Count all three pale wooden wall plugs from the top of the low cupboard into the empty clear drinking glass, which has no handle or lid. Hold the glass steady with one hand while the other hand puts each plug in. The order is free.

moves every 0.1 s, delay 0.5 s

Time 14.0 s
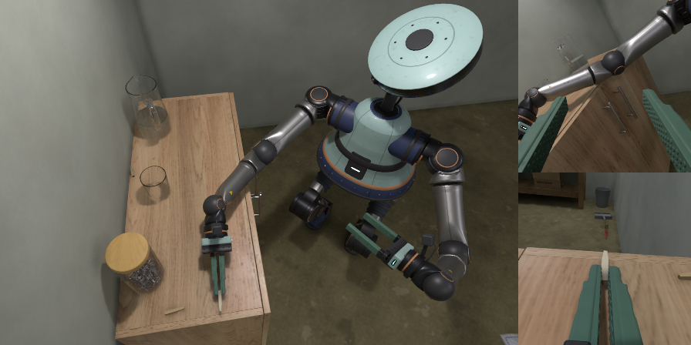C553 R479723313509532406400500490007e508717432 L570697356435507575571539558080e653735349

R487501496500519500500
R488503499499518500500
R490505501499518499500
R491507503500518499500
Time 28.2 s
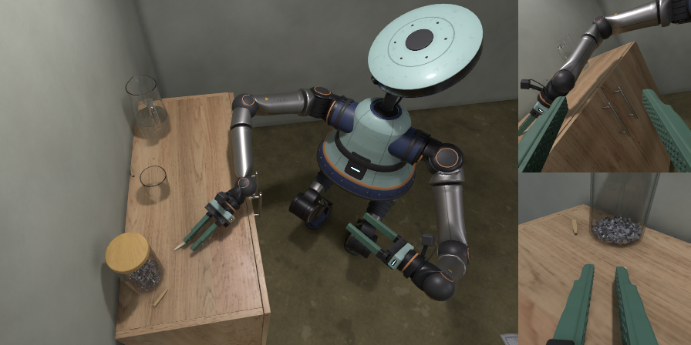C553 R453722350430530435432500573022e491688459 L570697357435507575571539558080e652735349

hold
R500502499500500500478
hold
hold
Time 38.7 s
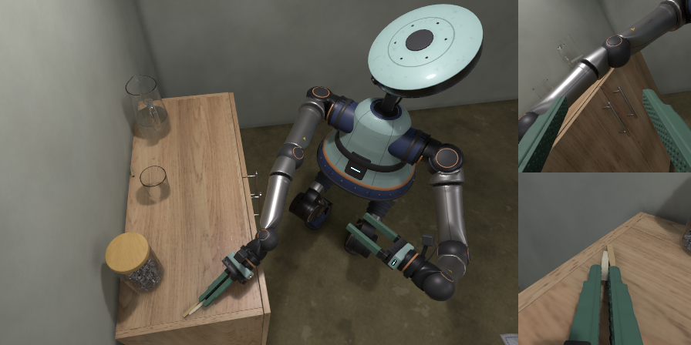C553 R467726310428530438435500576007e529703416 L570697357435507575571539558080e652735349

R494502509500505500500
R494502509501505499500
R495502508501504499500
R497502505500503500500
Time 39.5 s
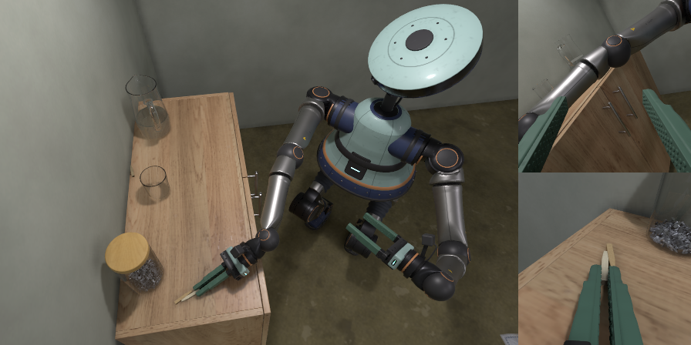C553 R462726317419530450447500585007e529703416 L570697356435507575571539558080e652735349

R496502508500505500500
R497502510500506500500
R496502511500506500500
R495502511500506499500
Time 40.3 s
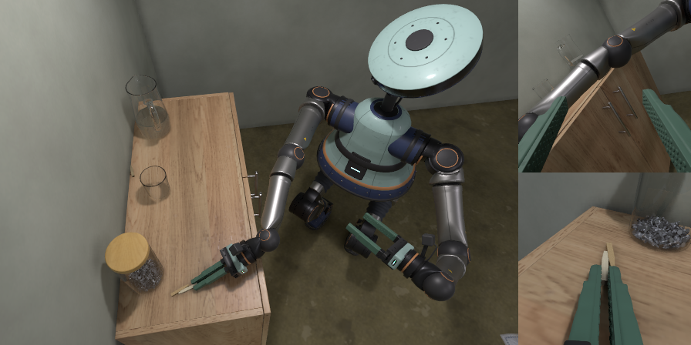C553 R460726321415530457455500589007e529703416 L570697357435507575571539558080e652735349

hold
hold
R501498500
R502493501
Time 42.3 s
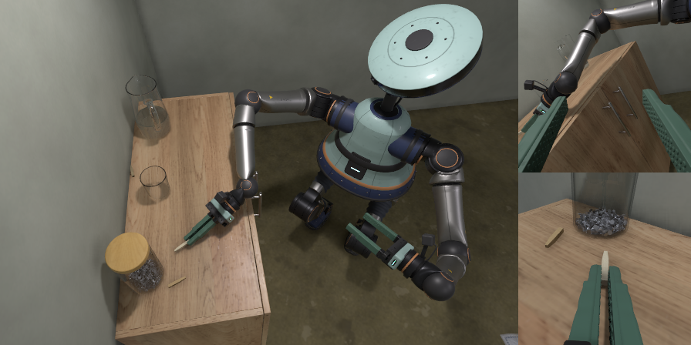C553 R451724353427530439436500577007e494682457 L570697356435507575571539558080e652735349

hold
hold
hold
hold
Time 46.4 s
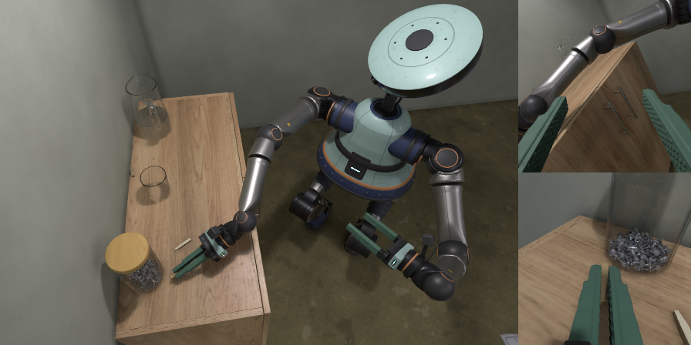C553 R447722329421530447444500583007e512693427 L570697356435507575571539558080e652735349

R498501546e484496545
R498507535
R498511521
R499511509e494512510
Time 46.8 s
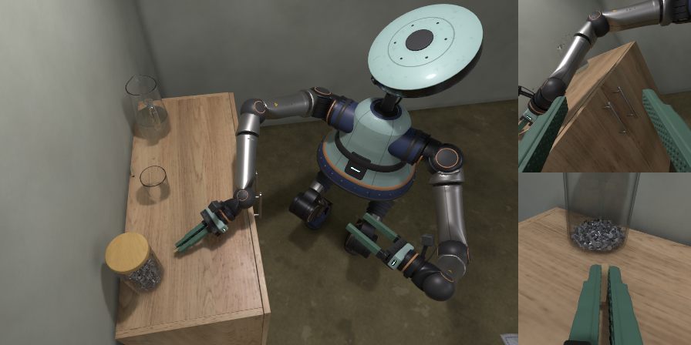C553 R446722349421530446444500583007e499683446 L570697356435507575571539558080e652735349

R500509503
R499506500
hold
hold
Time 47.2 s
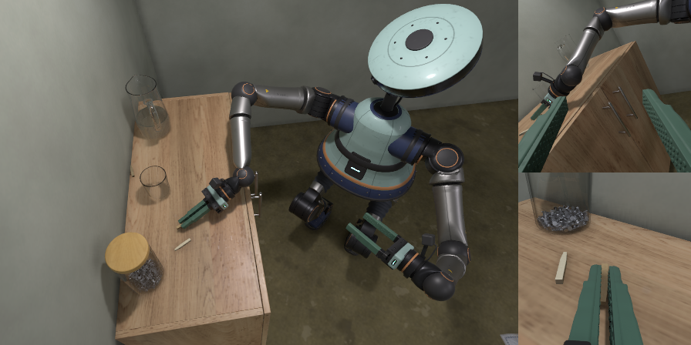C553 R445723366421530446444500583007e491682465 L570697356435507575571539558080e652735349

R500502500501500500519
hold
R499502500500500499500
R500502499
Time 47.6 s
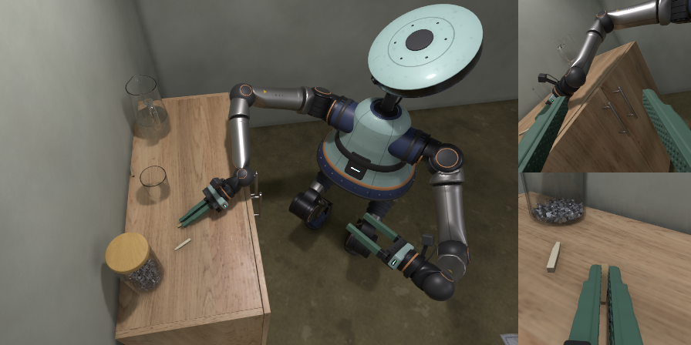C553 R445726368421530446444500583007e489685468 L570697357435507575571539558080e652735349

hold
hold
hold
R500498499e500497500 L500496500e500495500
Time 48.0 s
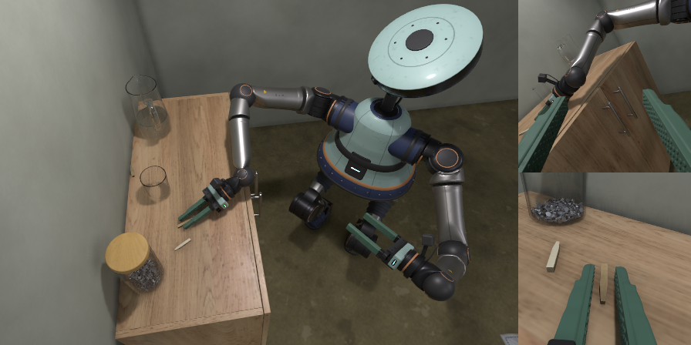C553 R445726368421530447444500583025e489685468 L570697357435507575571539558080e652735349

R500490499e500489500 L500488500e500488500
R500481499e500482500 L500481500e500481500
R501475499e500478500 L500476500e499477499
R500473500e500477501 L500474500e498476499
R500475500e500477501 L500475500e499477499
R500479500e500478500 L500479500e500479500
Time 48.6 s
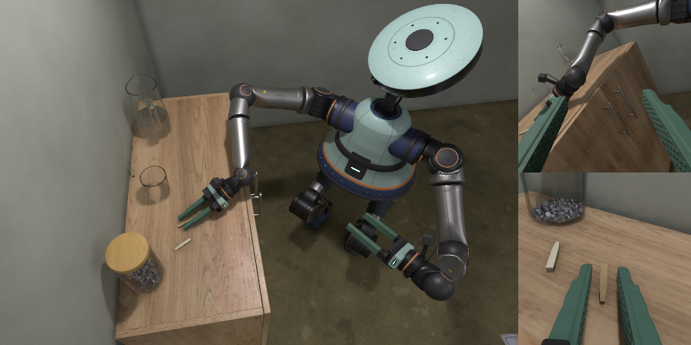C553 R445726368421531446444500583026e489685468 L570696356435507575571539558080e652735349

R500480500e500479500 L500480500e501479500
R500480500e500480500 L500480500e500480500
R500481500e500480500 L500481500e500481500
R500481500e500480500 L500482500e500481500
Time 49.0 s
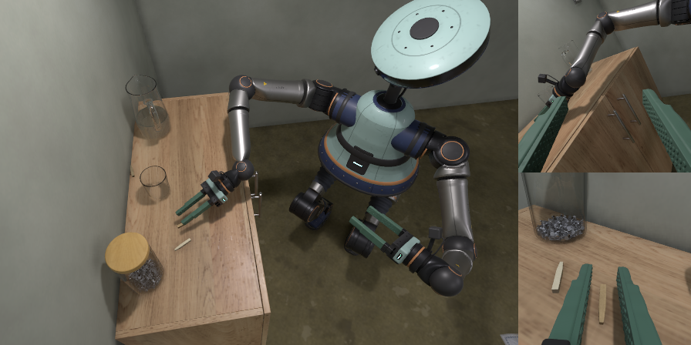C553 R445715367421531446444500583026e489676468 L570686356435507575571539558080e652725348

R500483500e500481499 L500483500e501481501
R500488500e499484499 L500488500e502485502
hold
hold
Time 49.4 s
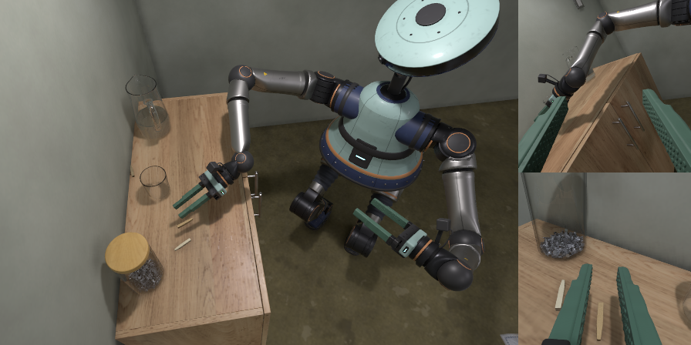C553 R445706368421531446444500583026e489667468 L570677356435507575571539558080e652716348

hold
hold
hold
R498496507501499499540
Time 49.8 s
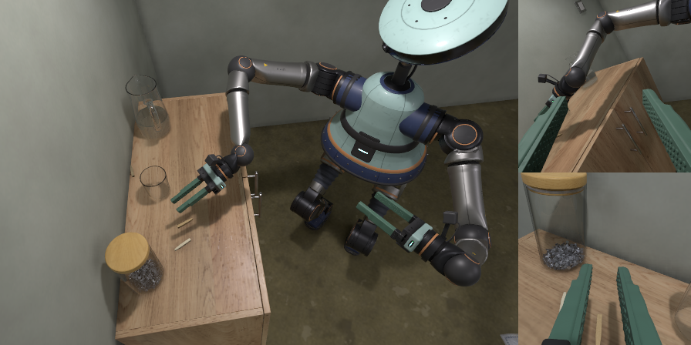C553 R445699368421531446444500583026e489658468 L570670357435507575571539558080e652708349

R495493517502498497540
R491491531504497495540
R488490542505496493540e496504551
R487495549506496492533e498513556
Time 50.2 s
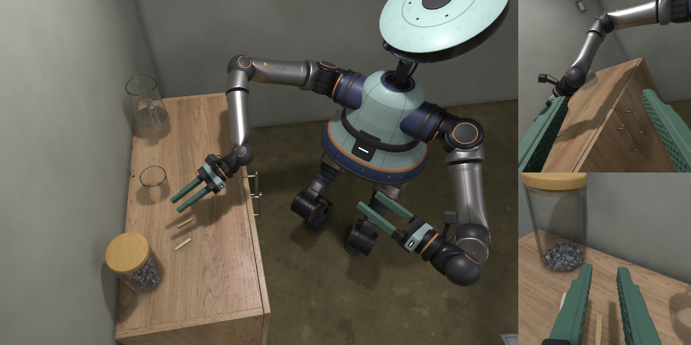C553 R445699368421531446444500583026e489658468 L570670356435507575571539558080e652708349

R485501552507495491500e502516556
R486509550507495492500
R488514545506495493500
R490515535505496494500
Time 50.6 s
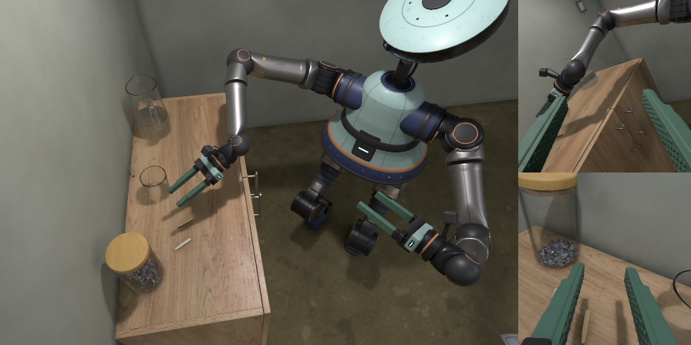C553 R443696375424536445442500581047e488657477 L570670356435507575571539558080e652708349

R493511523503498496500
R496507512
R498502504501500500500
hold
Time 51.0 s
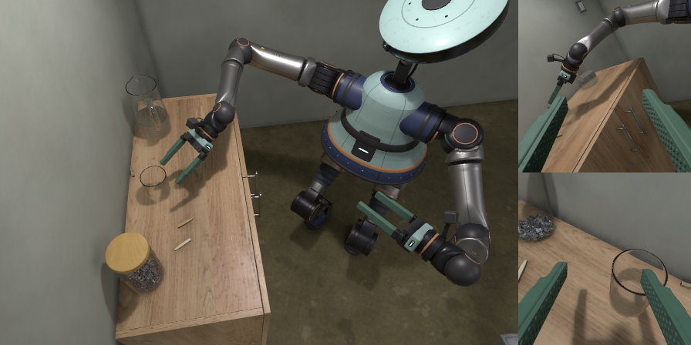C553 R436697397433550445436500577080e488663500 L570670356435507575571539558080e652708349

hold
hold
R500500500
hold
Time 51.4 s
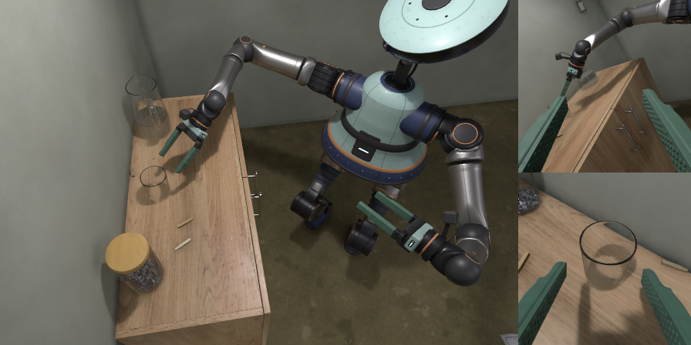C553 R433702408439557445433500574080e490668510 L570670356435507575571539558080e652708349

R501500500
hold
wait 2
R497505498
R495511495
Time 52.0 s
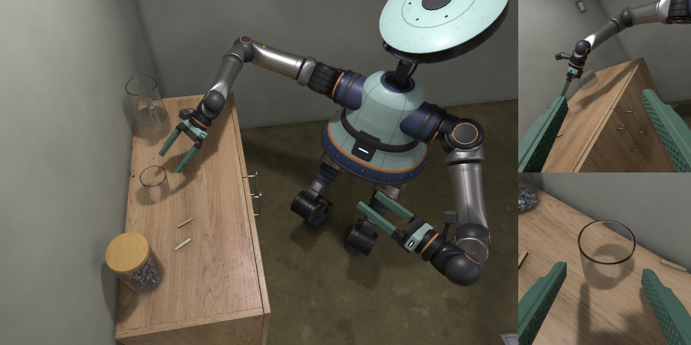C553 R433702408439557445433500574080e490668510 L570670356435507575571539558080e652708349

R491520492
R488526490
R486527489
R486524489e494507483
R487519489
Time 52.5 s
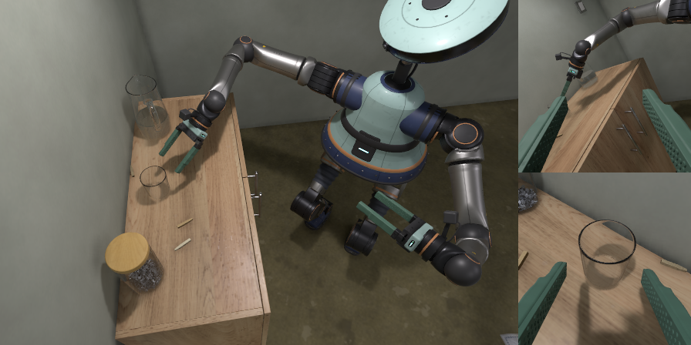C553 R433703408439557445433500574080e490668509 L570670356435507575571539558080e652708349

R487515489
R487511488
R488510490
R491508493
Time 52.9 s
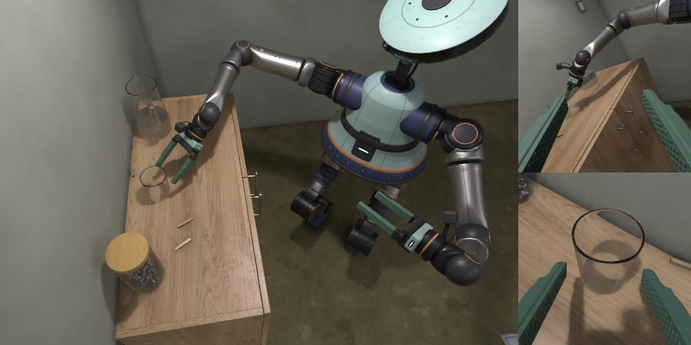C553 R428713403439557445433500574080e488668503 L570670356435507575571539558080e652708349

R494505495
hold
hold
hold
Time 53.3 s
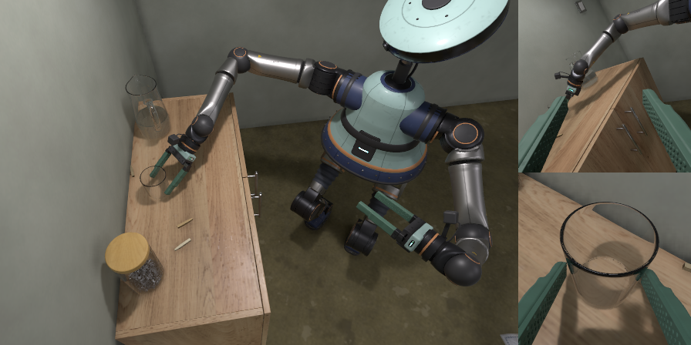C553 R422720398439557445433500574080e486670496 L570670356435507575571539558080e652708349

hold
R500501500500500500490
hold
R500500500
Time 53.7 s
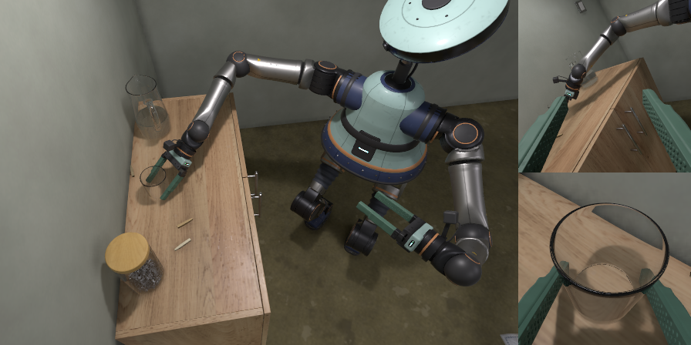C553 R419722396439557445433500574080e486671492 L570670356435507575571539558080e652708349

R500500500501500500494
hold
hold
hold
hold
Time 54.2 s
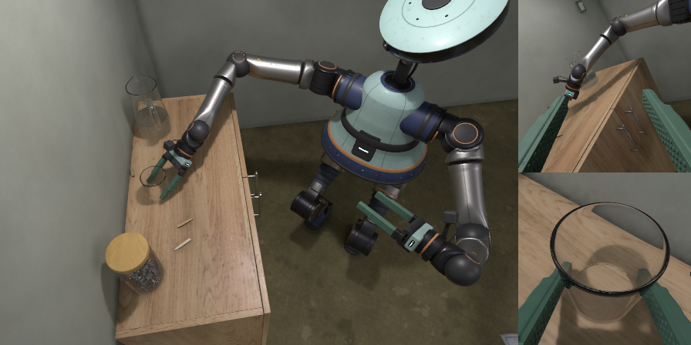C553 R419722396439557445433500574073e486671492 L570670356435507575571539558080e652708349

R500496500500500500500
R503491498
R511487491500497500500
R522487484500495500500
R534491477499493500500e500494496
R544495470499490501500e500494493
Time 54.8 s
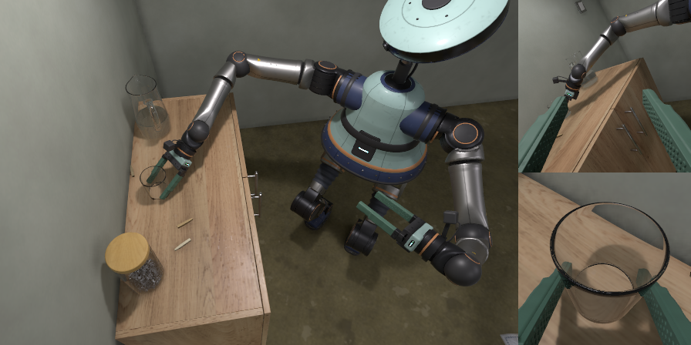C553 R419722396439557445433500574073e486671492 L570670356435507575571539558080e652708349

R547498467500489501500e500495490
R548500467500489500500
R549499467500489499500
R548499468500490499500
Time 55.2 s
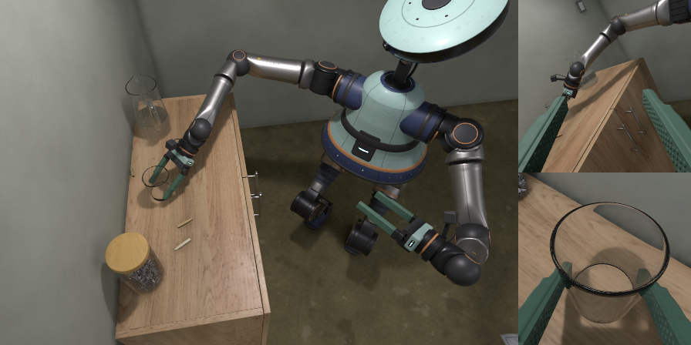C553 R424718392441558443430500572073e486669492 L570670356435507575571539558080e652708349

R549500467500489500500e501495478
R549500467500489500500e501496476
R548499468500489500500e502497475
R545500471499490500500e503498475
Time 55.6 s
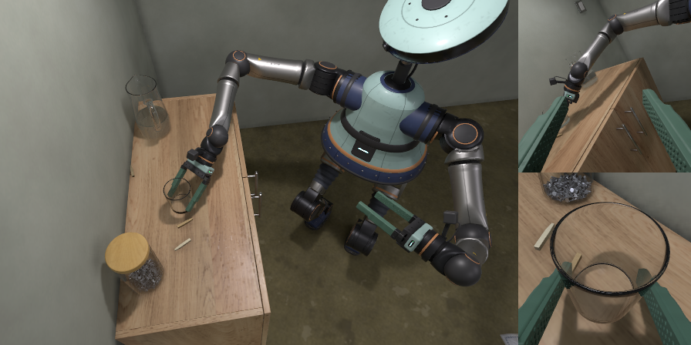C553 R444718379450557435420499560073e486667487 L570670356435507575571539558080e652708349

R535503477499492500500e503500480
R524505485500495500500e502502486
R512509493e501504491
R504510498500499500500
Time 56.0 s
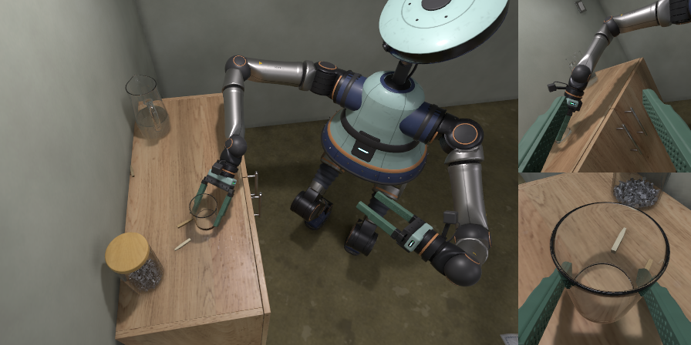C553 R465718365461558428412499547073e486666478 L570670356435507575571539558080e652708349

R500508500
R499505501
hold
hold
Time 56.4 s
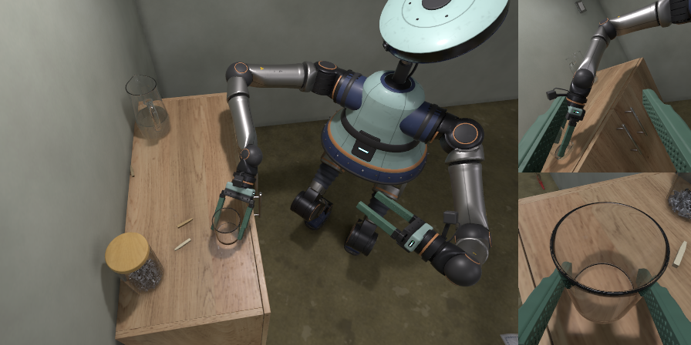C553 R481719355470557424407500536073e487666469 L570670356435507575571539558080e652708349

R500502500500500500510 L492504500500497498500
L482508500500494497500
L468514500501491494500
R500499501 L458518499502487492500
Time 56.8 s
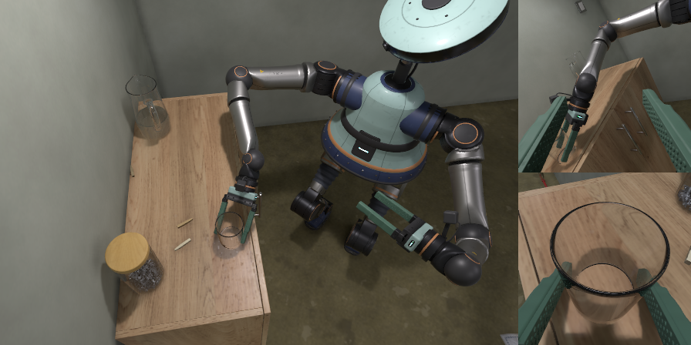C553 R482722354471557423406500535073e487668468 L570670356435507575571539558080e652708349

R502496505 L452521499502485491500
R504491511 L450522499502484491500
R507484519 L449522499502484490500
R510478525 L450523499503484490500
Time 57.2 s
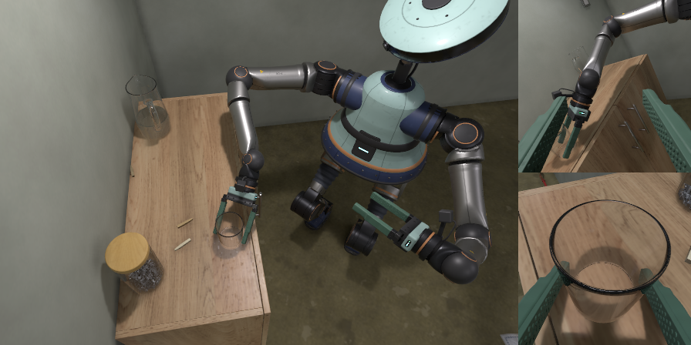C553 R482723354471557423406500535080e487668468 L566671356432509572570538561080e652708349

R510473525e500487526 L451523499504484491500
R509470523e502485524 L451522498504484491500
R503473524501502500500e502489524 L450522498505484491500
R495480527501503500500e502495527 L450522499505485491500
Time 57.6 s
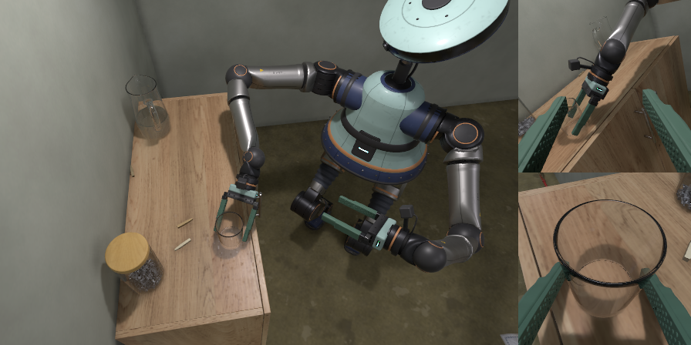C553 R483721357471557423406500535080e487668470 L547680356420517558560527575080e647709350

R481493530500506500500e501504531 L452523499505486492500
R469506531500509500500e501511529 L456521499505486493500
R459514524500511500500e501510519 L466516499504489494500
R453516514500512500500 L478510499503493496500
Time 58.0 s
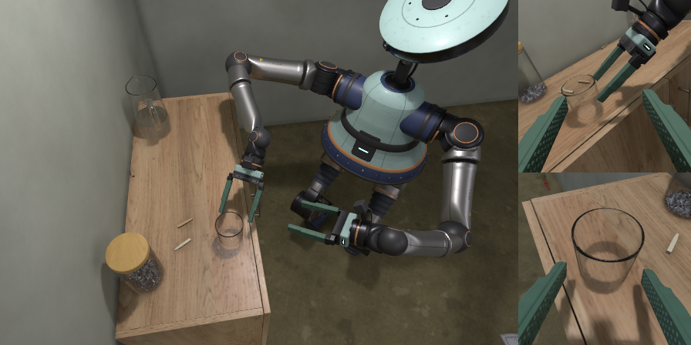C553 R487710367471557423406500535080e486663482 L525690355412526540544515588080e638708350

R452515501500511500500 L490505498502496498500
R455514491500510500500
R466510488500507500500
R479506490500505500500 L500500500
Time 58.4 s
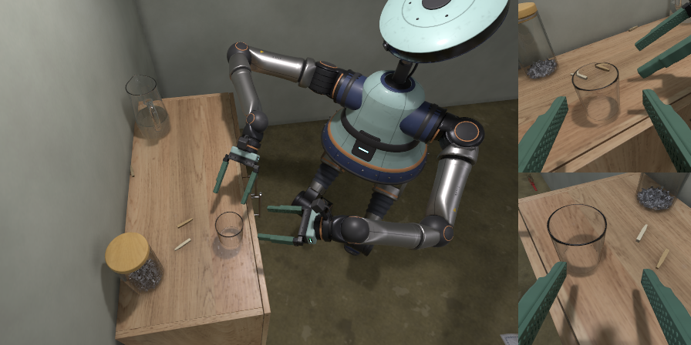C553 R480706380464557426410499543080e487664494 L505700355409535523526504596080e625705353

R490502494
hold
hold
hold
